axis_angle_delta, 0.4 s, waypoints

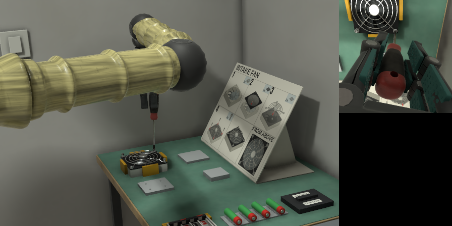R 794 227 200, 1 1 -100, 55 84 1, 31. Base. Camera -109 -1119 631, 57 78 -28, 80 -60 -6

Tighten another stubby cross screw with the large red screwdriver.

position: 0.0 0.1 -0.1; rotation: -0.09 0.15 -0.98 2.5; gripper: 0.0
base: 0.0 0.0 0.0
